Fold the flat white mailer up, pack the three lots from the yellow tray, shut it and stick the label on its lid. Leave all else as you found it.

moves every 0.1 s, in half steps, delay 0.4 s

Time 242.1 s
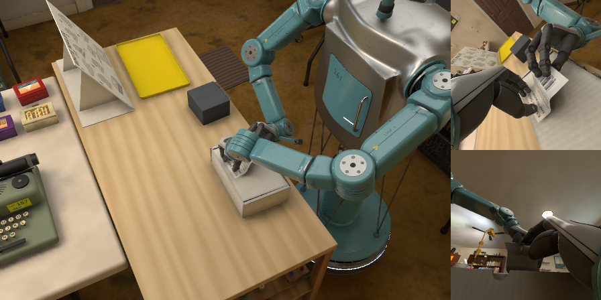C549 R520753470459504409463408513000t517544623i522553625m504557624e527737567 L504760463500600501543500410029t515475624i521431625m504431625e572698405

Rt508528485i497478488m500494497
Rt504515494i498488495m500497499
Rt501500500i501500500m501500500 Lt500501500i500498500
Rt500499500i501501500m500501500
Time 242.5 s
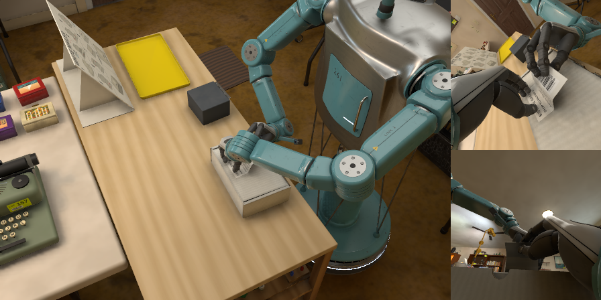C549 R520753470459504409463408513000t517544623i522553625m504556624e527737567 L504761463500600501543501410029t515475624i521431625m504431625e573699405

Rt500498500i500501500m500502500
Rt501498500i500501500m500503500
Rt501498500i500502500m500504500 Li500501500
Rt501490500i500508500m500507501 Lm499500500
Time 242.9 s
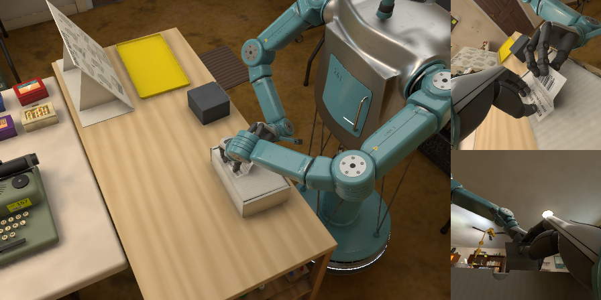C549 R520753470459504409463408513000t516543624i523554625m504557624e527737567 L504761463500600501543501410030t515475624i521431625m504431625e573699405

Rt500488500i499507500m500505501
Rt500487500m500502501
Rt500490500i499502500
Rt501493501
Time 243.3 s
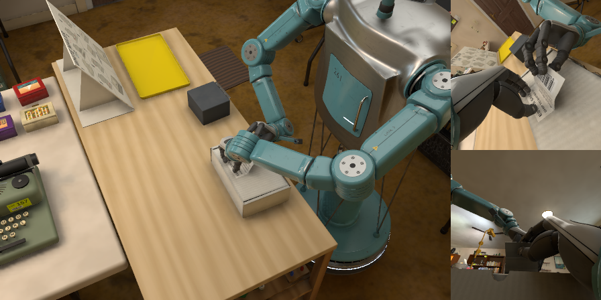C549 R520753470459504409463408513003t516540624i523556625m504560624e527737567 L504761463500600500543501410030t515476624i521430625m504431625e573699405

Rt501495501 Lm500499501
Rt502497501
Rt502499501
R511500504t502500501e498498500
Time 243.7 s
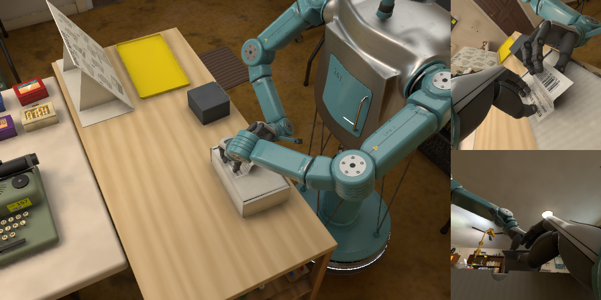C549 R520753470459504409463408513020t514528623i522563625m504564625e527736567 L504761463500600500543500410030t515476624i521431625m504431625e573699405

R529498520t502501501e502500512
R541498532502500502500t502501501e506502525
R546498538504498501500t502502500e507500531 Lm501499501
R541506532513494504500t500503500
